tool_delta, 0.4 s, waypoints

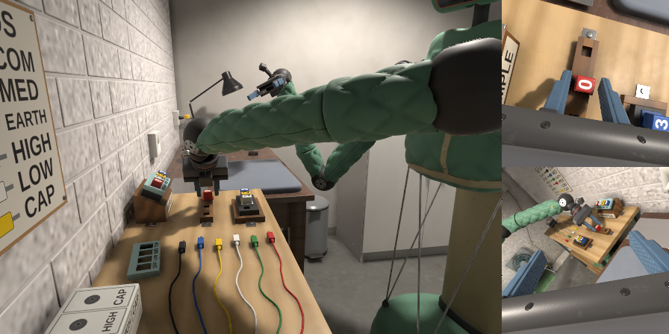R 44 20 1240, -43 23 -87, -79 38 49, 110. L -126 278 825, -7 82 57, 99 0 12, 37. Base. Camera 320, -1 25 97, 100 2 0

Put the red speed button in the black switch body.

R500500500500500500500 L500500500500500500463 B500500500
